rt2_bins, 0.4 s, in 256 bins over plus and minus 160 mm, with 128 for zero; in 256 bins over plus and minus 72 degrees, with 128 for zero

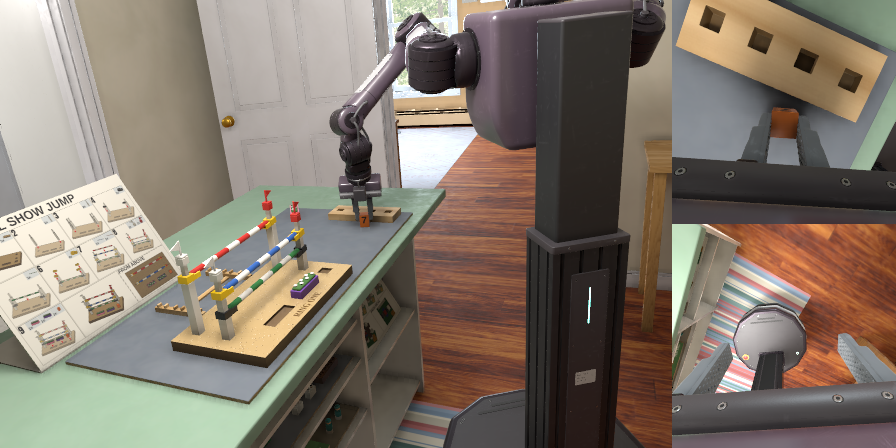R 420 -136 1099, 0 0 -100, 0 -100 0, 110. L 349 348 862, 29 -7 -96, -26 -97 -1, 25. Base. Camera -1096 587 1379, 93 -10 -34, -15 -98 -11

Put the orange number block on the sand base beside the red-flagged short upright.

0 128 128 128 128 128 128 0 116 134 152 127 128 135 220 128 128 128
